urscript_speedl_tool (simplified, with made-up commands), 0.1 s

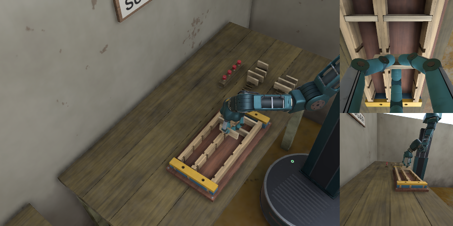R 174 1143 856, -3 100 -2, 35 -1 -94, 11, tips 0 -12 152, 11 6 151, -14 8 152. Base. Camera 1260, -6 77 64, 100 7 0

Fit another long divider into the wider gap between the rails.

speedl(in_tool([-0.102, 0.120, 0.037, 0.00, 0.00, 0.00]), a=5)
rq_move(255)
set_thumb([0.000, 0.000, 0.000])
set_index([0.000, 0.000, 0.000])
set_middle([0.000, 0.000, 0.000])
set_base([0.000, 0.000, 0.00])
